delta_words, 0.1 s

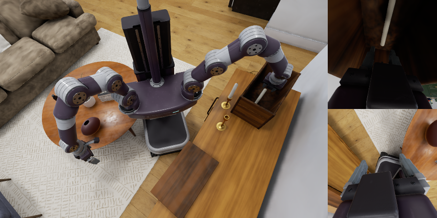R -488 896 204, -1 100 0, -65 -1 76, 94. L 561 844 573, 22 94 25, -75 0 66, 43. Camera 974, -8 88 47, 100 9 0

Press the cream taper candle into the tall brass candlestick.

R right 0 L down 5 tipleft 1
